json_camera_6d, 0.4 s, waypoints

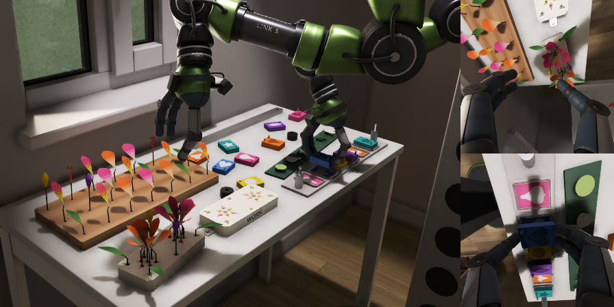R 235 5 1305, -4 90 43, -75 -31 58, 52, tips 0 -35 145, 12 35 146, -12 35 146. L -102 -24 949, -31 84 45, 46 55 -70, 64, tips 0 41 146, 12 -40 147, -12 -40 147. Base. Camera 608, 4 -90 -43
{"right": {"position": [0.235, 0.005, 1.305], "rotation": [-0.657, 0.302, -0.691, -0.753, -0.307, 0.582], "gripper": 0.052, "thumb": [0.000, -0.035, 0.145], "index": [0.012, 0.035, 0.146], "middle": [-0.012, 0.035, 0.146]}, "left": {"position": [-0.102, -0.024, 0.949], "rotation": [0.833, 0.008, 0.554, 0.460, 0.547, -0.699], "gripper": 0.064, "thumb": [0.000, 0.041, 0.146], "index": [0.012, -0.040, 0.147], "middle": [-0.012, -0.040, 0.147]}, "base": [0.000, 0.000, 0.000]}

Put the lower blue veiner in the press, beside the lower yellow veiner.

{"right": {"position": [0.236, 0.013, 1.307], "rotation": [-0.657, 0.299, -0.692, -0.753, -0.306, 0.583], "gripper": 0.037, "thumb": [0.000, -0.028, 0.144], "index": [0.012, 0.029, 0.145], "middle": [-0.012, 0.029, 0.145]}, "left": {"position": [-0.102, -0.024, 0.949], "rotation": [0.833, 0.008, 0.554, 0.460, 0.547, -0.699], "gripper": 0.064, "thumb": [0.000, 0.041, 0.146], "index": [0.012, -0.039, 0.147], "middle": [-0.012, -0.040, 0.147]}, "base": [0.000, 0.000, 0.000]}
